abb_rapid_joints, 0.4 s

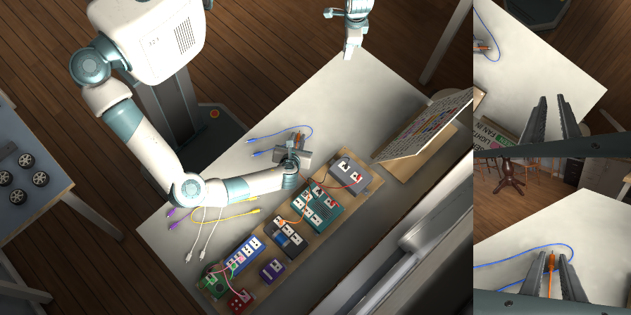R joints 62 6 -100 68 -52 49 -89, 474 202 20, -44 69 -57, 84 54 0, 26. L joints 93 85 -101 124 86 -84 84, 425 478 212, 0 0 -100, -70 71 0, 21. Torso joints 799. Base. Camera 937 -375 1589, -33 21 -92, 68 73 -7
T_ROB_R: MoveAbsJ [61.5,6.4,-99.7,68.5,-51.8,48.7,-88.5], vmax, fine, tool0;
T_ROB_R: g_MoveTo 26.0;
T_ROB_L: MoveAbsJ [93.3,84.8,-100.6,124.2,85.9,-83.5,84.2], vmax, fine, tool0;
T_ROB_L: g_MoveTo 20.9;
Set_torso [798.9];
Set_base [0.0,0.0,0.0];

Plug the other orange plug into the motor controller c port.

T_ROB_R: MoveAbsJ [61.5,6.3,-99.7,68.3,-51.8,48.8,-88.5], vmax, fine, tool0;
T_ROB_R: g_MoveTo 5.9;
Set_base [0.0,0.1,0.0];
